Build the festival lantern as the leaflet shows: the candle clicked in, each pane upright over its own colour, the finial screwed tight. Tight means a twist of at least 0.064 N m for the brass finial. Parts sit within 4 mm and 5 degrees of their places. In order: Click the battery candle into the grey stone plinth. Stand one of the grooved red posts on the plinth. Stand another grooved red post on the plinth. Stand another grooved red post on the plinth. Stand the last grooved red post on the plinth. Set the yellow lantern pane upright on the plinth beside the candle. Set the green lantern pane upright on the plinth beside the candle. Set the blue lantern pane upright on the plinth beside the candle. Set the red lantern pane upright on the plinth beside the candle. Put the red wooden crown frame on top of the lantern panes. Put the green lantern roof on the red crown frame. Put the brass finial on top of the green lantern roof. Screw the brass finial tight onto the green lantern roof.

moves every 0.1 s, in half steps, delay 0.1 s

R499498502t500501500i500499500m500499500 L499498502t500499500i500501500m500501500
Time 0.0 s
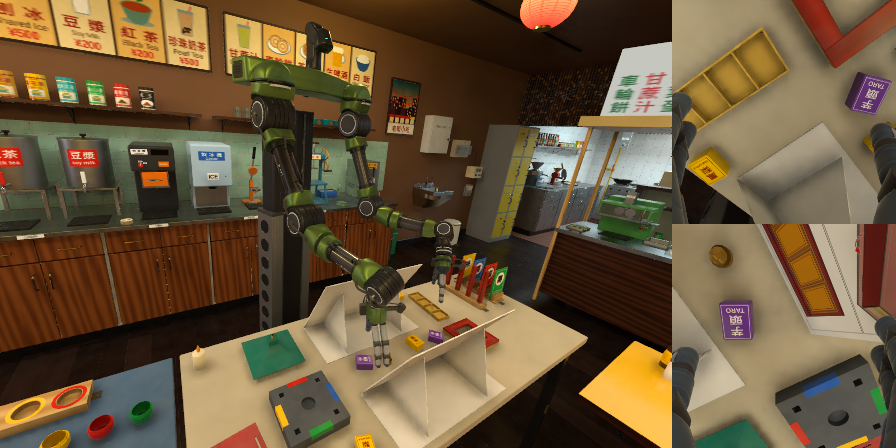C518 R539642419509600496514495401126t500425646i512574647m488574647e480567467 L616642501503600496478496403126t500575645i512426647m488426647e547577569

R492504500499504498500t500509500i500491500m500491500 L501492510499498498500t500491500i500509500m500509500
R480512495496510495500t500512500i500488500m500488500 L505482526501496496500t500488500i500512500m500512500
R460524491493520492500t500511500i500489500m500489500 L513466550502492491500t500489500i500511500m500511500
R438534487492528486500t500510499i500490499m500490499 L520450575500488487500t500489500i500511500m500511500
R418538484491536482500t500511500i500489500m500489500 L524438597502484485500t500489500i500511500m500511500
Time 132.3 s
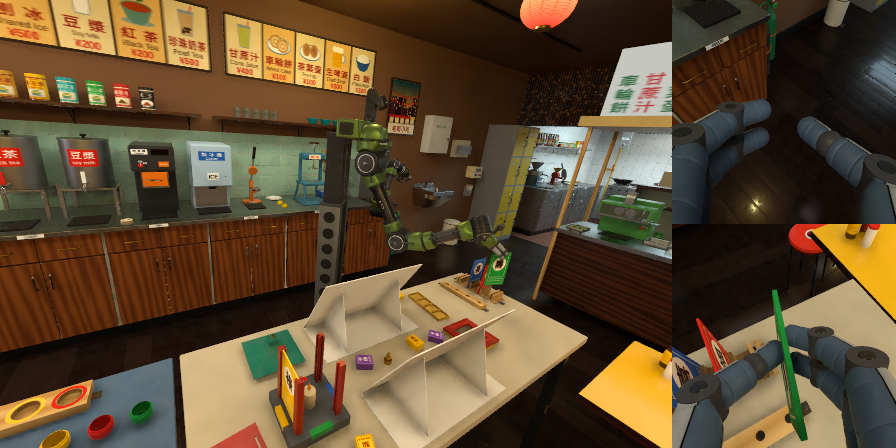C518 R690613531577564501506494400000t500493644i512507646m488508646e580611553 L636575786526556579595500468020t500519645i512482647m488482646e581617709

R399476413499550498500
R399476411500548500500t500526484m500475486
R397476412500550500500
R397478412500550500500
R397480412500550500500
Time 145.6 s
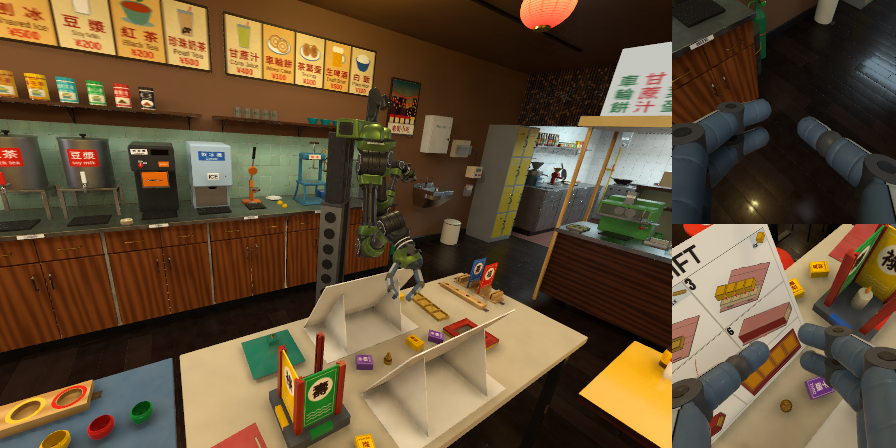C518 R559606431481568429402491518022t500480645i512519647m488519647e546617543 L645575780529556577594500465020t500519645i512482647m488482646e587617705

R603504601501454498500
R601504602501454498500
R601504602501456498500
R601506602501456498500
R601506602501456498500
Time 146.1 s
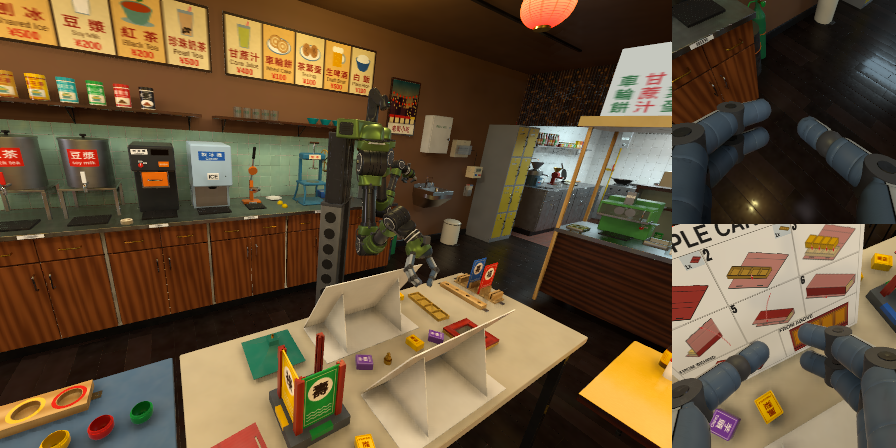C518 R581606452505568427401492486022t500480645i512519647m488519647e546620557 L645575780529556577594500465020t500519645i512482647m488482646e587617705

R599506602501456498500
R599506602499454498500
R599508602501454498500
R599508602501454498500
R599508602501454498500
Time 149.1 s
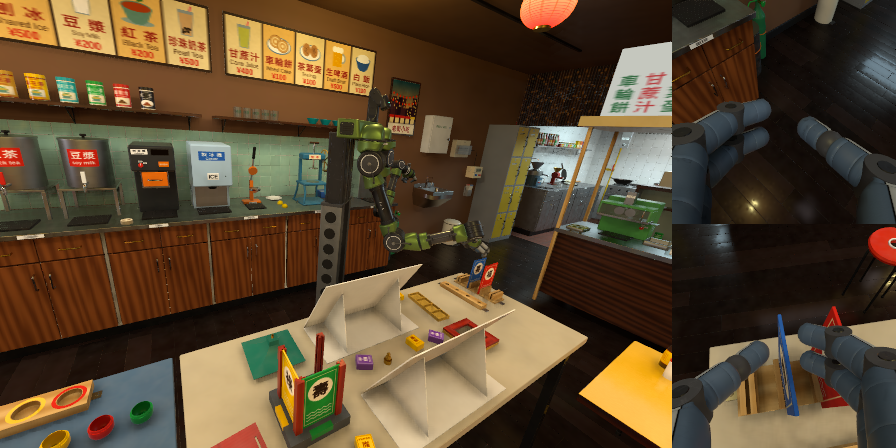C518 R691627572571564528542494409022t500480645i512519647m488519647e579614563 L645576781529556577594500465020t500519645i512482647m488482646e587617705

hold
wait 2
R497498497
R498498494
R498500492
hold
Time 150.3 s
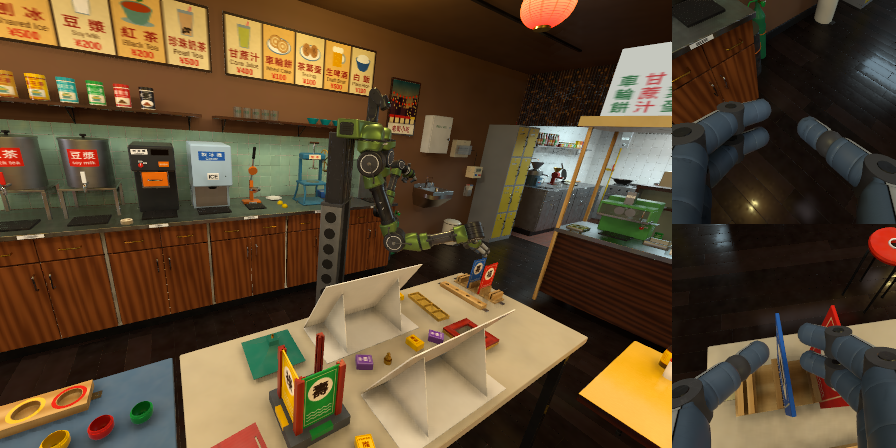C518 R691628571571564528542494409022t500480645i512519647m488519647e579614563 L645576781530556577594500465020t500519645i512482647m488482646e587617706

R509556503t500504500i500496500m500496500
R507554502i500495500m500495500
R502544501t500505500m500495500
R500528500t500505500i500495500m500495500
Rt500505500i500495500m500495500
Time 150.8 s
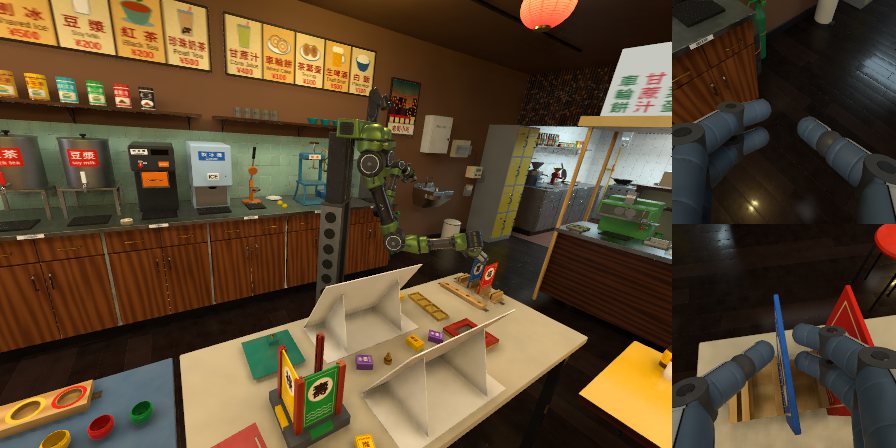C518 R693638572571564530543495410013t500485645i512514647m488514647e579614563 L645576781530556577594500465020t500519645i512482647m488482646e587617706

Rt500505500i500495500m500495500
Rt500505500i500495500m500495500
Rt500505500i500495500m500495500
Rt500499500i500495500m500495500
Rt500506497i500495498m500495498
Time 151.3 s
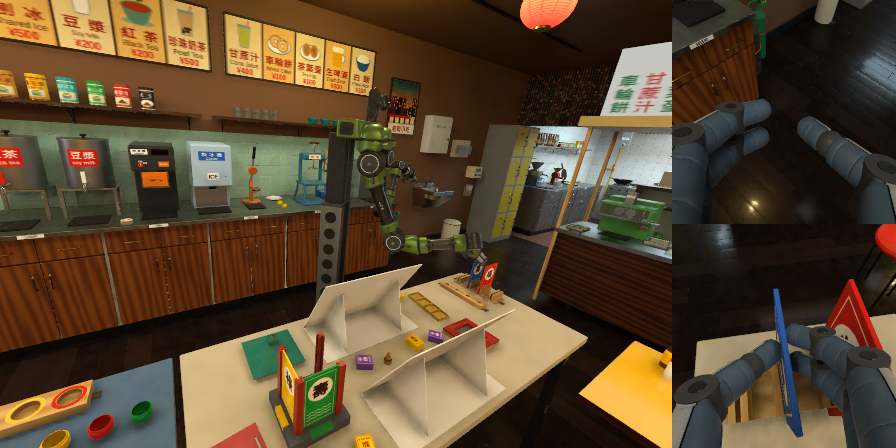C518 R693639572571564529543494410001t500490646i512509647m488509647e579614563 L645576781530556577594500465020t500519645i512482647m488482646e587617706

Rt500518490i500487493m500487493
Rt500528483i500480489m500480489
R498496499t500529481i500478487m500479487
R498484499t500528483m500478488
R498470499t500527483
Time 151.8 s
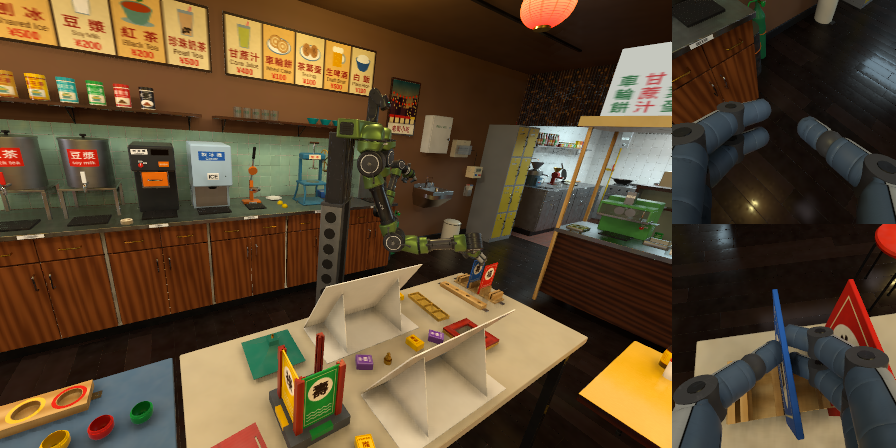C518 R693639572571564529542494410000t500492644i512507646m488507646e579614563 L645576781529556577594500465020t500519645i512482647m488482646e587617706

R498450499
R498436501
R498434501
R498444501
R496464499
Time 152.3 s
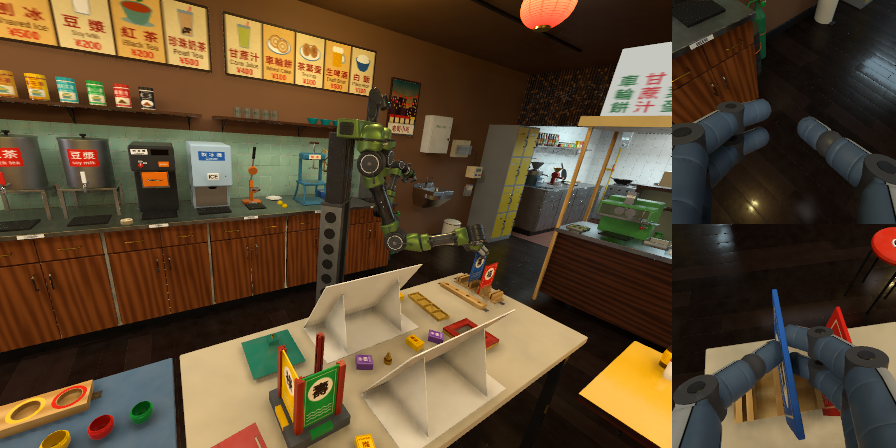C518 R693629572571564529542494410000t500492644i512507646m488507646e580614563 L645576781530556577594500465020t500519645i512482647m488482646e587617706

R498480499
hold
hold
hold
R496480499
R494456500500502500500
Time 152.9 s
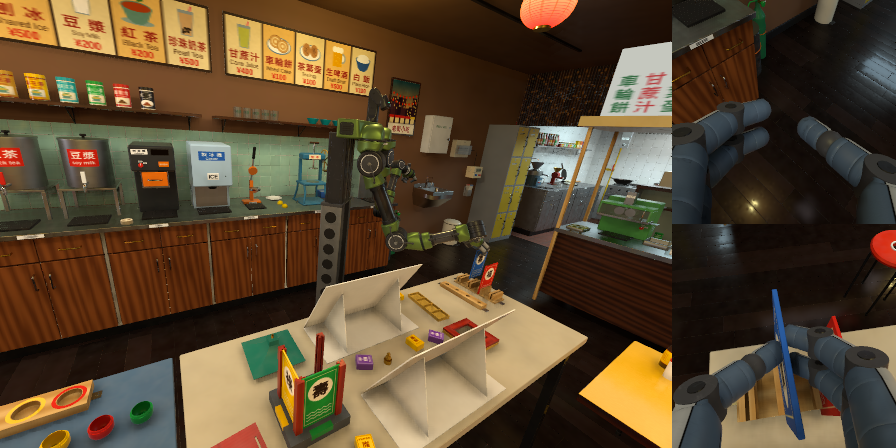C518 R693626572571564529542494410000t500492644i512507646m488507646e581613563 L645576781530556577594500465020t500519645i512482647m488482646e587617705

R484424503500504500500
R473400508502508499500
R462384511501510498500
R454376514503512497500
R450372513505512496500
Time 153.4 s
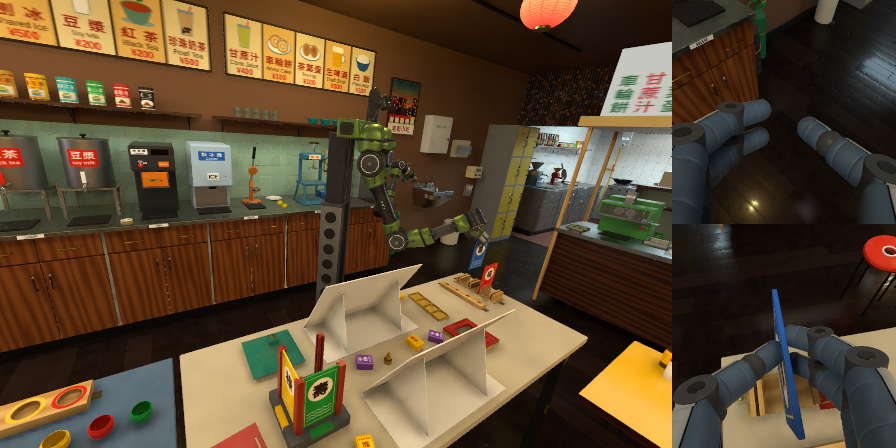C518 R690611573572564527539495408000t500492644i512507646m488507646e582613563 L645576781529556577594500465020t500519645i512482647m488482646e587617705

R448372513507510496500
R445372512509510495500
R443374511511508495500
R440376507513508494500
R437376506514506492500
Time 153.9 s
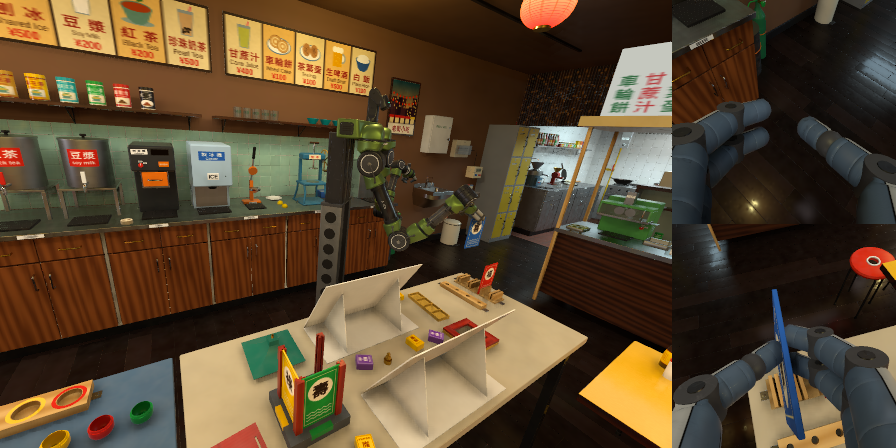C518 R679584576576560524531498405000t500492644i512507646m488507646e584612562 L645576781529556577594500465020t500519645i512482647m488482646e587617705

R434378503516504491500
R432378501516500491500
R430380498517498493500
R427382494515496494500
R424384491513494496500t500526484m500478487
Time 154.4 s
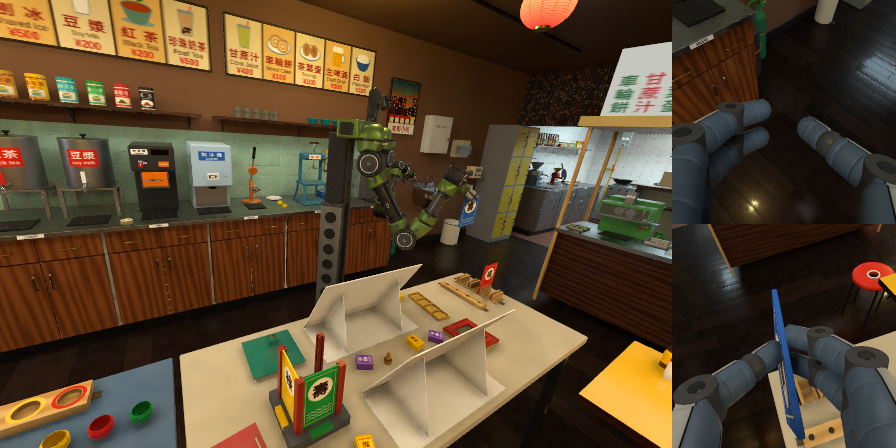C518 R666559577580553528529507405000t500492644i512507646m488507646e591607557 L645576781530556577594500465020t500519645i512482647m488482646e587617705

R421386488512492497500
R418388484508490500500
R416390483502488501500
R411392482497486503500
R409394483493486504500
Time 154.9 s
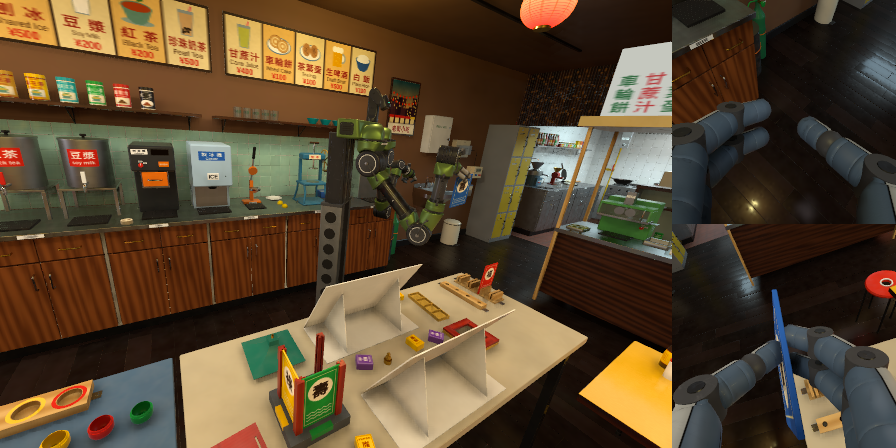C518 R651535575579550536534513407000t500492644i512507646m488507646e602595543 L645576781530556577594500465020t500519645i512482647m488482646e587617705

R404398485488486508500
R399404488482488509500
R394414496476492509500
R396428501473494508500
R410448508474498505500
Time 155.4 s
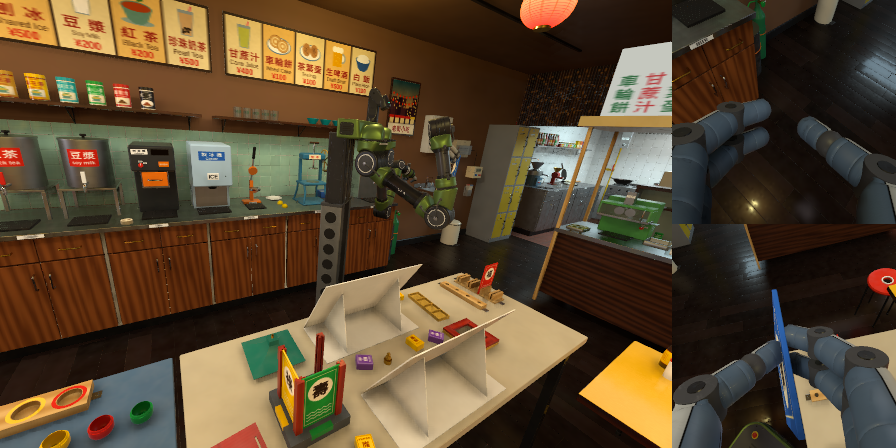C518 R631515572573557537541506409000t500492644i512507646m488507646e612568524 L645575780530556577594500465020t500519645i512482647m488482646e587617705

R430468510478500504500
R457482509
hold
hold
hold
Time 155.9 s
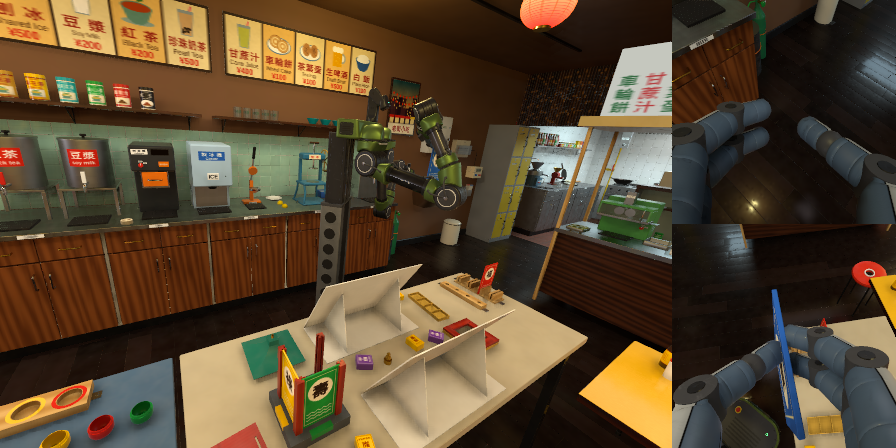C518 R618508573571564529542494409000t500492644i512507646m488507646e615548517 L645575781530556577594500465020t500519645i512482647m488482646e587617705

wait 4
R496498501
hold
hold
hold
Rt500526485i500477487 B500496494
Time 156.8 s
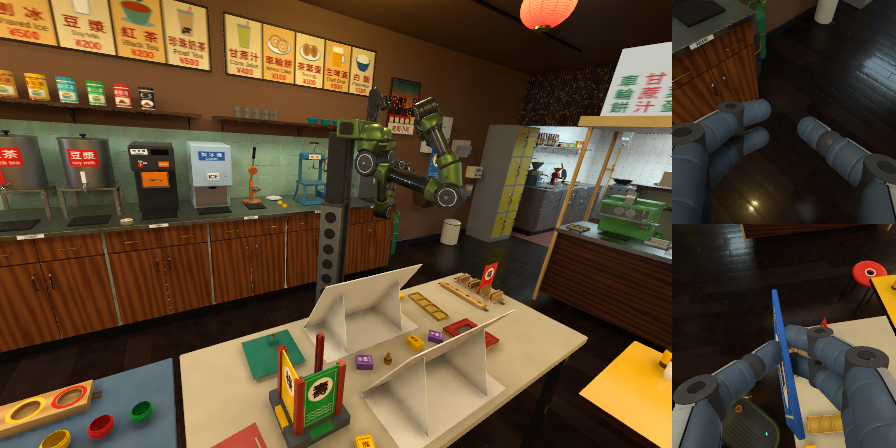C518 R618508573571564529542495409000t500492644i512507646m488507646e615548517 L645575781530556577594500465020t500519645i512482647m488482646e587617706

B501488484
R494500495 B501480472
R494500487500500500500 B501472461
B501464451
B501457442
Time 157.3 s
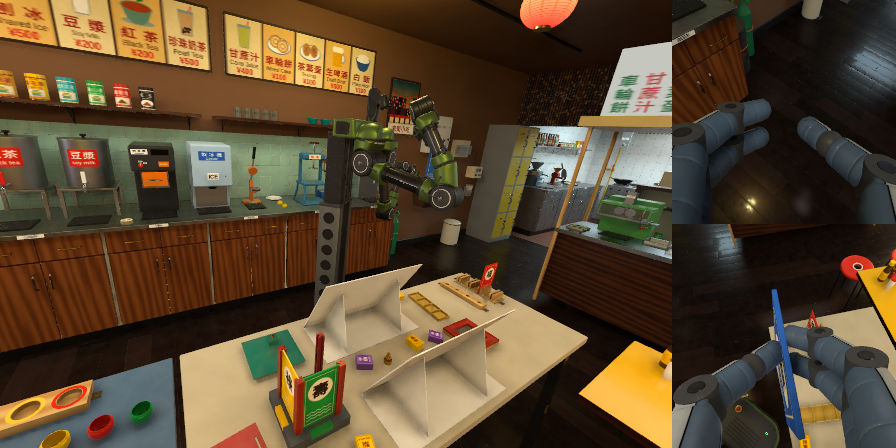C518 R612508561573564523535494406000t500492644i512507646m488507646e604548503 L655576766535556575591500458020t500519645i512482647m488482646e591617694

R493500496 B500452434
B500448428
R492498502 B500445424
B500443421
B499442419
